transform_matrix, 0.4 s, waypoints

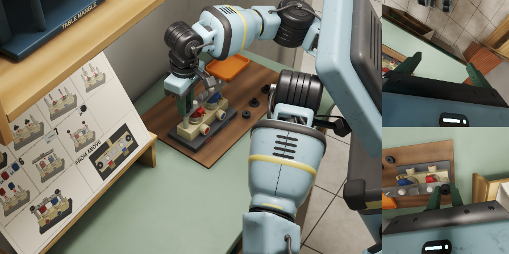R 609 -147 136, -1 0 -100, 29 96 0, 23. L 331 155 301, 0 0 -100, 0 100 0, 110. Base. Camera 320 846 1110, 19 -68 -71, -97 -26 -1
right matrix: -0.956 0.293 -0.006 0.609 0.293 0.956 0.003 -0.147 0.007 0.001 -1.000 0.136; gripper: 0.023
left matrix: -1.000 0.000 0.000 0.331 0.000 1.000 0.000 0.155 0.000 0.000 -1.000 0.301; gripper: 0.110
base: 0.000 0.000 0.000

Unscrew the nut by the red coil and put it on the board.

right matrix: -0.869 -0.494 -0.003 0.610 -0.494 0.869 0.001 -0.146 0.002 0.002 -1.000 0.136; gripper: 0.019
base: 0.000 0.000 0.001
